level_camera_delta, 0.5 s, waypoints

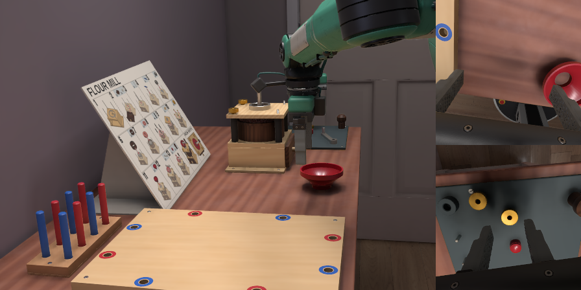R 274 386 1770, 0 100 0, 99 0 -16, 40. L 162 328 1125, 0 100 0, 25 0 97, 110. Base. Camera 1253, -1 26 96, 100 6 0

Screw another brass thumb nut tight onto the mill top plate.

R501544499500500500500 L500500500 B500500500
